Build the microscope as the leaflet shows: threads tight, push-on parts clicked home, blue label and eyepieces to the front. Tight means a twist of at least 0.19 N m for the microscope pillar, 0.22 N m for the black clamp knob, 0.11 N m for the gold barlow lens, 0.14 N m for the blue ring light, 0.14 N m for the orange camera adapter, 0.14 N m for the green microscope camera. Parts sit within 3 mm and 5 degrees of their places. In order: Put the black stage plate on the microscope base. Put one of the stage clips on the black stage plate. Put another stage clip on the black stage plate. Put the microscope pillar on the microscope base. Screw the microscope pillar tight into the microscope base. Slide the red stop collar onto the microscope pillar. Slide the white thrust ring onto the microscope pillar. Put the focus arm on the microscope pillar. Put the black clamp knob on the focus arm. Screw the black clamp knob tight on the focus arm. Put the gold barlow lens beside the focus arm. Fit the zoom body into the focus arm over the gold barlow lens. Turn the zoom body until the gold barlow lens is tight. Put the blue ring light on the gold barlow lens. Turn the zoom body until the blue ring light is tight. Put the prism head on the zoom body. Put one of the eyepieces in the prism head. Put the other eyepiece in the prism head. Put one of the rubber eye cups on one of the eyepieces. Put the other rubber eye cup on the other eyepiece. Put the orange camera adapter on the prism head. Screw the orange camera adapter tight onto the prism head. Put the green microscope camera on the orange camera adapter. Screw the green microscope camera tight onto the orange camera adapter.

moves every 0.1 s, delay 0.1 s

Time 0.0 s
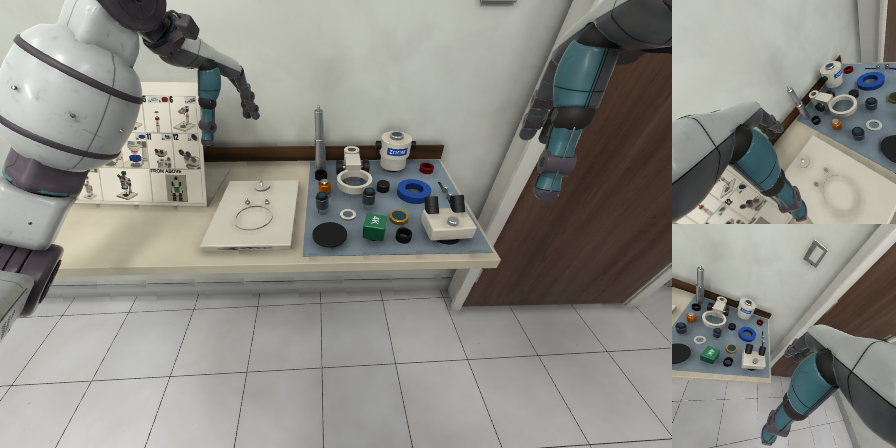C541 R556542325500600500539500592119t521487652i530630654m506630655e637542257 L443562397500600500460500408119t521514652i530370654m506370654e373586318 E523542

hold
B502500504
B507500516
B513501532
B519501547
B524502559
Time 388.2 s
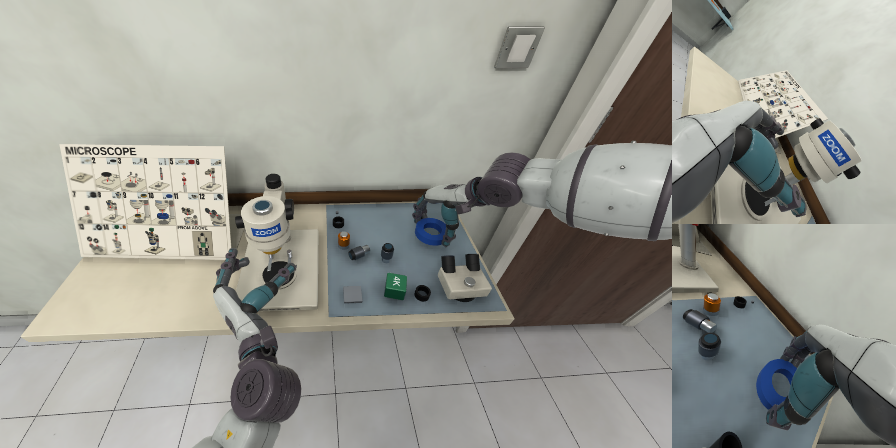C543 R563639391500600500454500589082t522506654i533609655m509609654e646544288 L457622348525504597597501475109t521511653i531374655m508389654e424657192 E497543

hold
hold
hold
R489484488500495500500e504491495 L493503495499508499500t500493502i500502501m500502500
R478469476500490500500e507485491 L487505491499515498500t500491502i500505501m500505500
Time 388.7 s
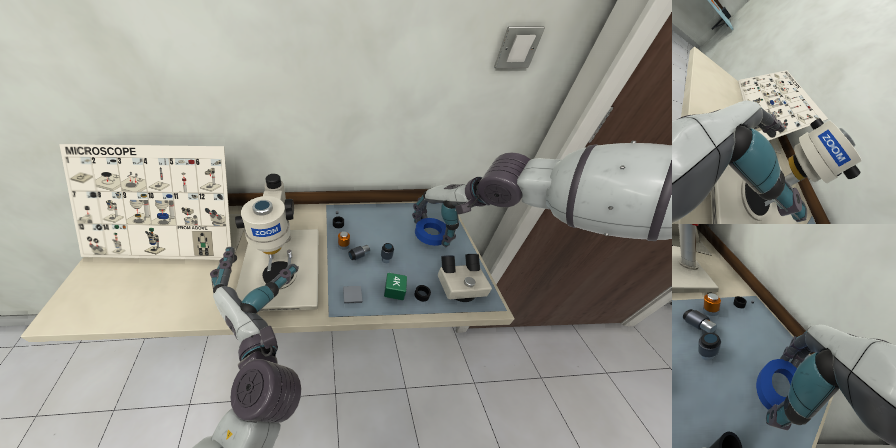C543 R563639391500600500454500589082t522506654i533609655m509609654e646544288 L457622348525504597597501475119t521514652i533370654m509370654e424657192 E497543

R472460471500487500500e506484492 L483504488499518498500m500505500
R472462470499487500500e505485493 L483504488499519498500i500505500m500505500e440475483
R474463471499487500500e504486494 L484505490499519498500t501500500i501500500m500501500e449473480
R475463472499487500500e503486495 L486504491499519498500t500495501i500502501m500503501e453472483
R474464471499487500500e502488496 L485505490499518498500t500500499i500502500m500502500e453471487
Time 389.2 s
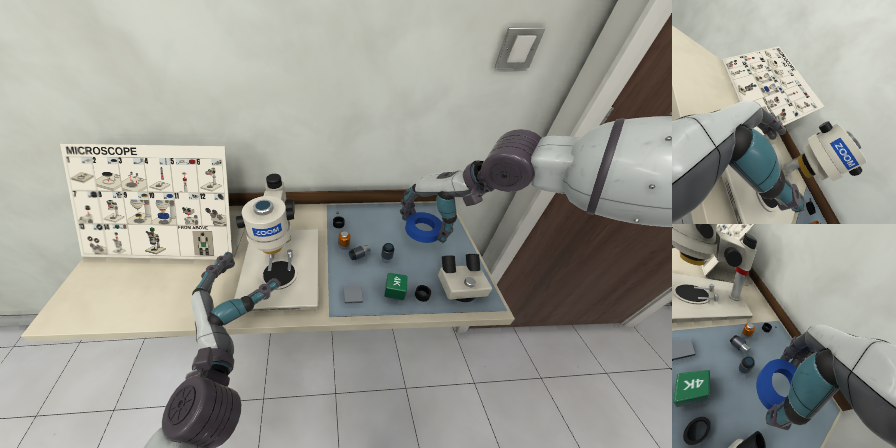C543 R550621377500600501436500577082t522506654i533609655m509609654e650536284 L451625343554505584584497446108t521505654i534377655m509376654e395646184 E497543

R472463471499487500500e500488498 L484505490499518498500t500499500i500502500m500502500e453468491
R470464471499487500500e498488501 L484505490499518498500t500493501i500504500m500504500e454466495
R468468471498487500500t499515500e495488505 L485505491499519498500t500502500i500500499m500501500e455464499
R465473471498487500500e492489509 L485505492499519498500e454462504
R461477471499486501500e489490513 L485505492499518498500i500498500
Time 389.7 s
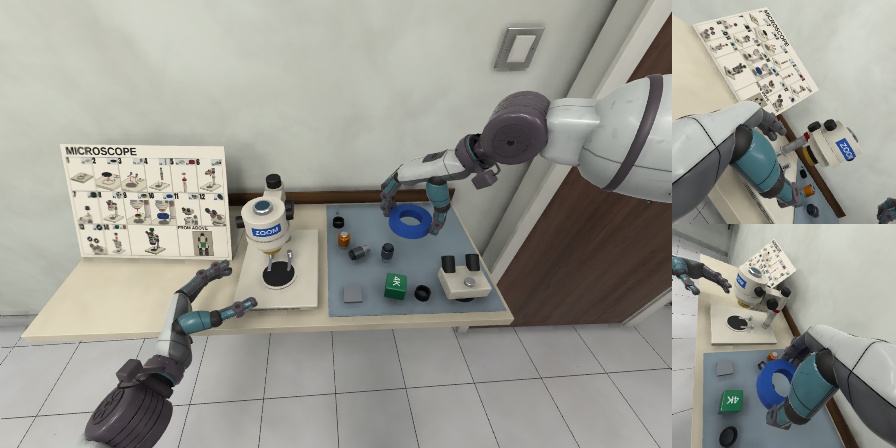C543 R535602362501600500420500559082t522506654i534609655m509609654e649530284 L444628337579503561561493421099t522500654i534380655m509380655e371629180 E497543

R458484471499486500500e485490518 L486506492499518499500
R456489472499487500500e481491522 L486505492499519499500
R453493474499487500500e478493525 L486505492498519498500e462457522
R453498475499487500500e474496528 L487505492498517498500e468461523
R452503476499487501500e471498529 L491503496499510499500e481476516
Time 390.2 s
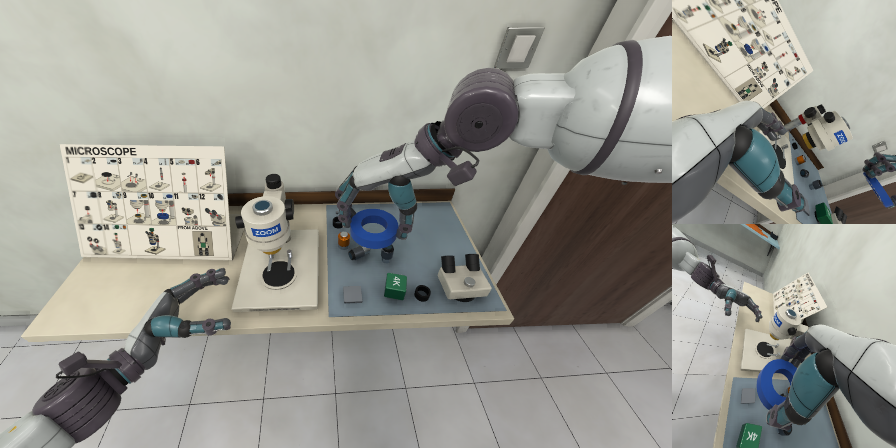C543 R513594346501600500407501538082t521506654i534609655m509609654e640524294 L438630331595501531530489405106t521505653i534378655m509379655e349608187 E497543

R452506478499487501500e469499530 L497501499500504500500
R452511480500487500500e464501532
R452516484500486500500e461506533 L500500499
R453522488500486501500t501515500e459511531
R455526492500487501500
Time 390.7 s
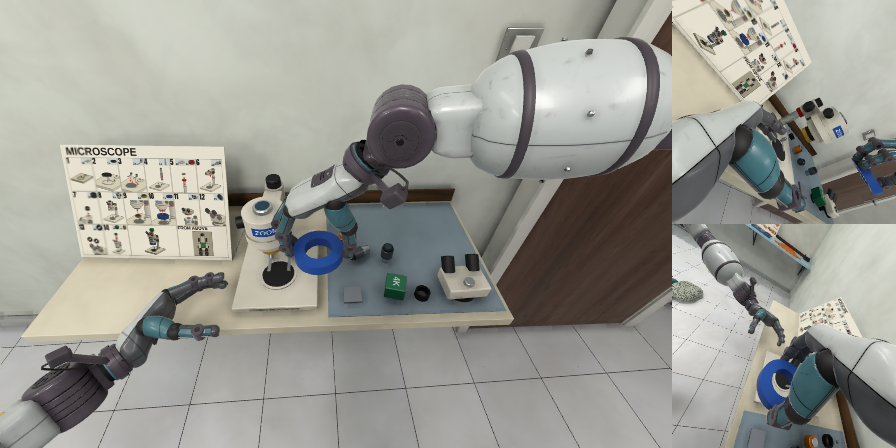C543 R487599335502600499401502513082t521506654i534609655m509609654e621525311 L435631329598500521521489403106t521505653i534378655m509379655e344602191 E497543

R458530495499487501500
R459533498499487501500e459524524
R460535500500488500500e457524522
R462535500501489500500e457526519
R470534499500491501500e468526513
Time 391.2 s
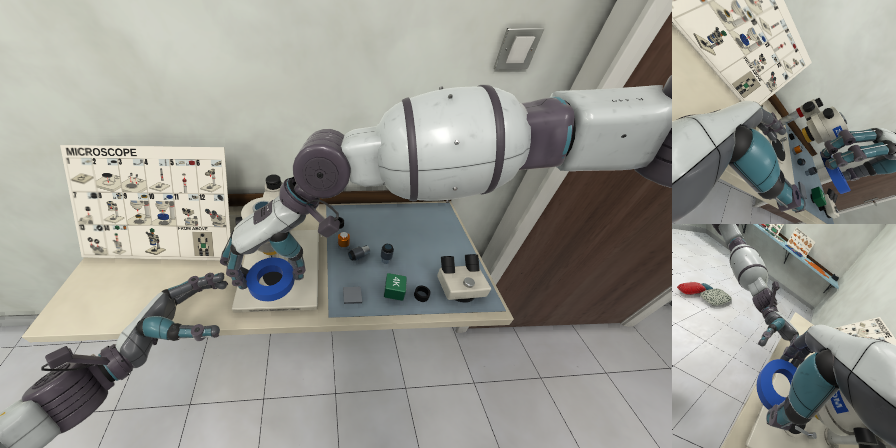C543 R463615333501600499401501489082t521506654i534609655m509609654e598536325 L435631329598500521521489403106t521505653i534378655m509379655e344603191 E497543

R480527500500494501500
R491516500501497501500
R498506500
hold
R500500500500500500500 L500500500
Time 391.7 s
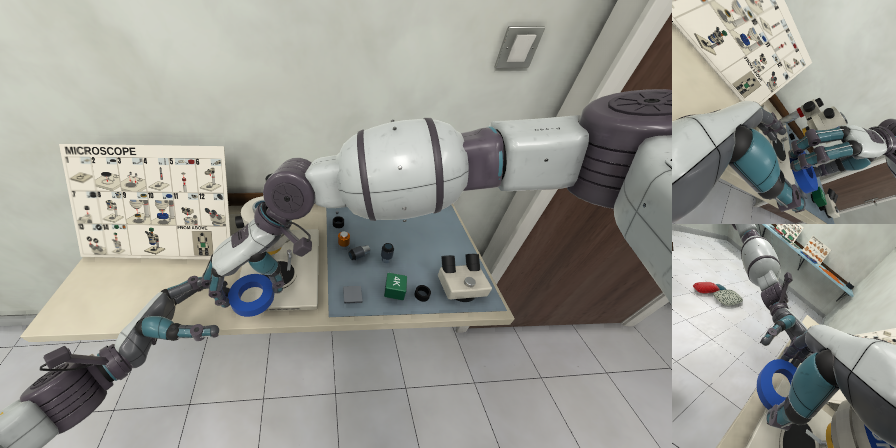C543 R454627332501600499402501479082t521506654i534609655m509609654e587544329 L435631329598500522521489403106t521505653i534378655m509379655e344602191 E497543

hold
hold
L511500503
L521500505
L525500506
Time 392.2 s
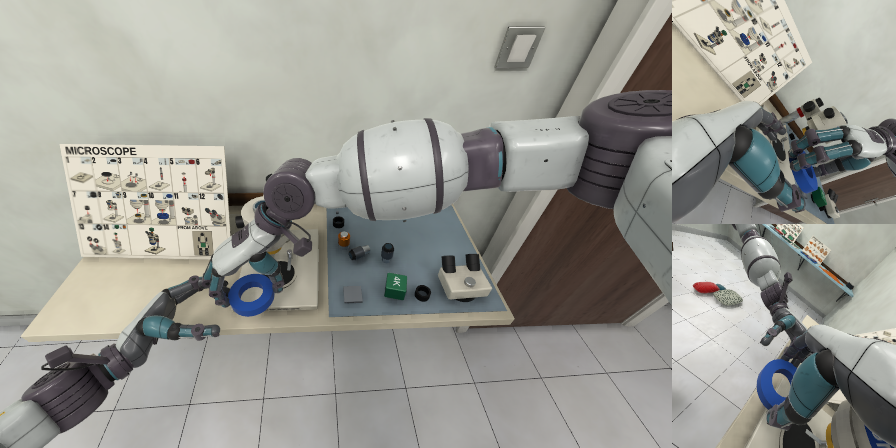C543 R454627332501600499402501479082t521506654i534609655m509609654e587544329 L437631329598500521521489403106t521505653i534378655m509379655e345603192 E497543

L524500505
L522500505
L520501505
Rt502515500 L515500503
L509500502
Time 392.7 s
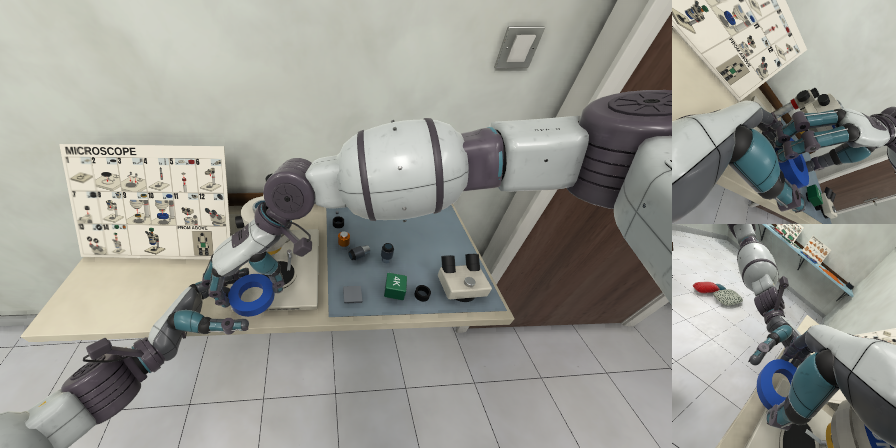C543 R454627332501600499402501479082t521506654i534609655m509609654e587544329 L450631332598500521521489403106t521505653i534378655m509379655e348609198 E497543

L505500501
hold
hold
L500500500
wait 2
Lt501495500i496507501
Lt502485502i497508501
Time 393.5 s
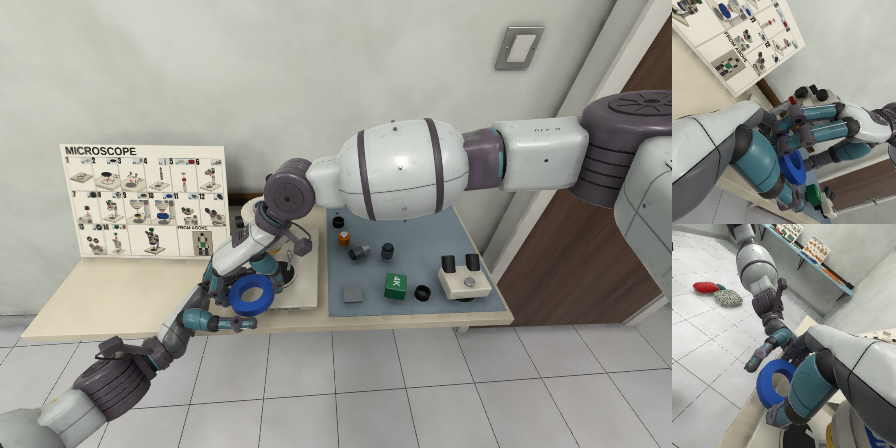C543 R454627332501600499402501479082t522506654i534609655m509609654e587544329 L452631333598500522521489403106t521505653i534378655m509379655e348610200 E497543

Lt500487502i500508501
Lt500487502i502507501
Lt500487501i501506501
Lt500487501i500505501
Lt499487501i500505501
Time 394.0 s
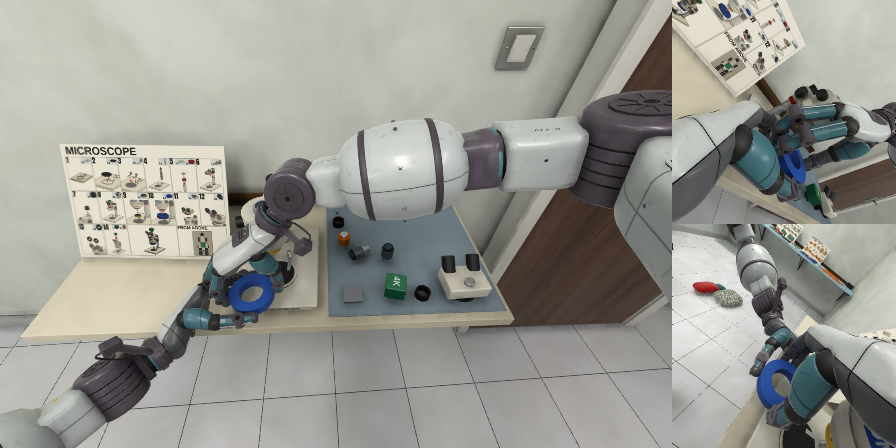C543 R454627332501600499402501479082t522506654i533609655m509609654e587544329 L452631333598500521521489403088t522492656i533388656m509379655e348610200 E497543

Li500506501
Li500507501
hold
Lt501489500
hold
Rt500511500i500495500m500494500
Rt500504500i500498500m500498500
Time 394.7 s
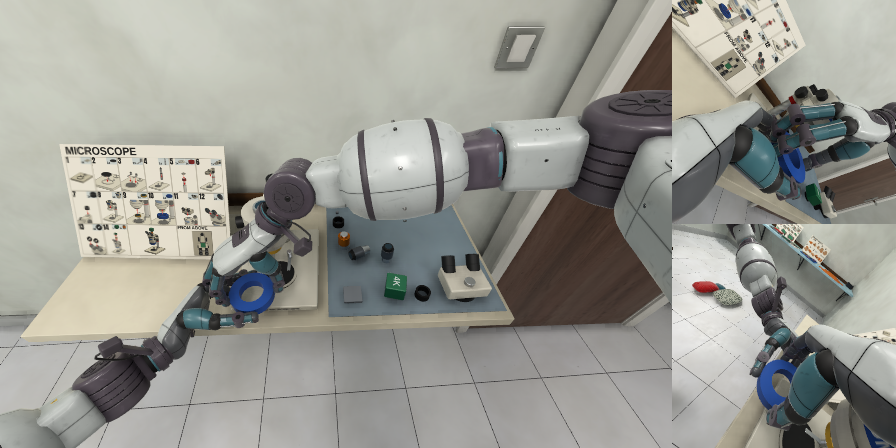C543 R454627333501600499402501479082t521506654i533609655m509608654e587544329 L452631333598500522521489403086t521491656i533388657m509379655e348610199 E497543

R500499499t500499500i500501500m500501500
hold
Ri500501500m500501500
Rt501500500i500501500m500501500
Rt501497500i500503500m500503500
Rt500493500i500508500m501509500
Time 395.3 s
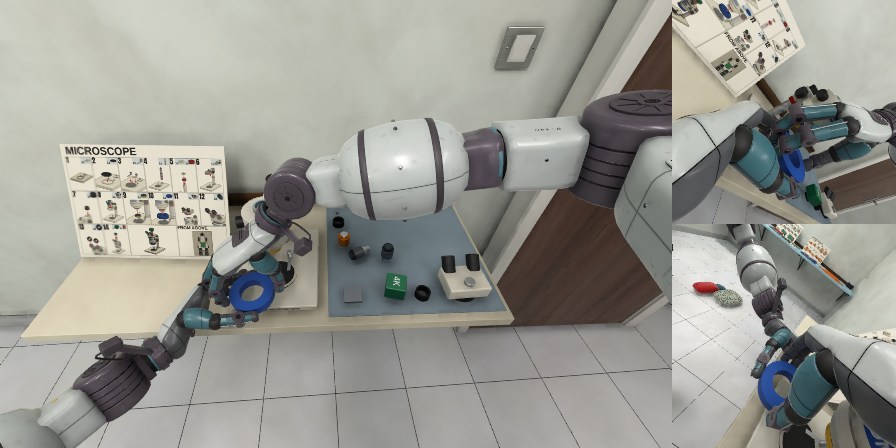C543 R454626332501600499402501479086t521503653i533610655m508611654e587544329 L452631333598500522521489403086t520490656i533387657m509379655e348610200 E497543

Rt500492500i500508500
Rt500496500
hold
Rt500501500
R500497500
R500486500
